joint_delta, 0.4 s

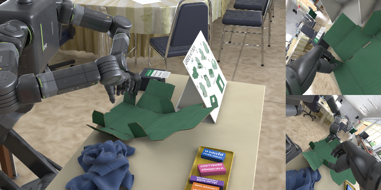R joints 70 73 -66 105 130 -70 -66, 382 -247 238, 0 25 -97, 1 97 25, 25, tips 15 27 124, 21 67 125, 4 67 125, -12 67 122, -28 69 109. L joints 70 23 -97 106 49 -115 139, 389 128 47, -11 8 -99, -54 -84 0, 0, tips 15 -42 123, 20 -54 125, 4 -54 125, -13 -53 120, -28 -51 110. Torso joints 314. Base. Camera 625 -1453 869, -10 88 -46, 99 12 0

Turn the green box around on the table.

R500500500500500501500501t500500500i500499500m500499500r500500500l500500500 L520465480471563498570500t504466480i499524488m501510494r501504499l500499500 B500500500
